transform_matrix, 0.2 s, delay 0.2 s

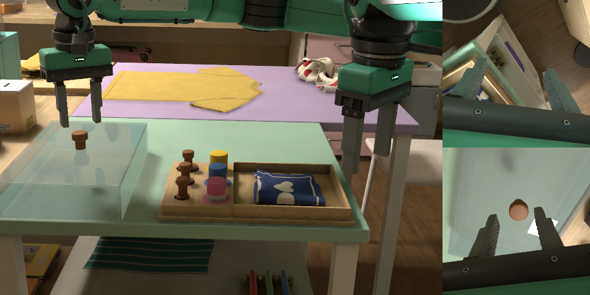R 798 -163 119, -1 0 -100, 91 42 -1, 46. L 388 129 160, 0 0 -100, 73 68 0, 74. Base. Camera 640 801 424, -9 -93 -35, -100 8 2
right matrix: -0.416 0.910 -0.009 0.798 0.910 0.416 -0.003 -0.163 0.001 -0.009 -1.000 0.119; gripper: 0.046
left matrix: -0.683 0.730 0.001 0.388 0.730 0.683 0.002 0.129 0.001 0.003 -1.000 0.160; gripper: 0.074
base: 0.000 0.000 0.000

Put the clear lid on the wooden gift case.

right matrix: -0.416 0.909 -0.001 0.802 0.909 0.416 -0.005 -0.163 -0.005 -0.003 -1.000 0.114
left matrix: -0.683 0.730 0.001 0.388 0.730 0.683 0.003 0.129 0.002 0.003 -1.000 0.159
